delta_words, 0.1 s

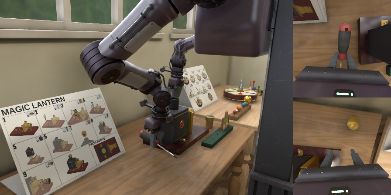R 155 341 1326, -9 99 8, 42 -4 91, 55. L 46 422 911, -8 98 19, 72 -7 69, 27. Base. Camera 1292, 0 25 97, 100 -2 0

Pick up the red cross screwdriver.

R left 23 up 9 near 55 tipnear 8 ccw 6 tipright 2 open 6 L left 13 up 17 near 8 tipaway 9 cw 12 tipleft 5 close 27 B500500500
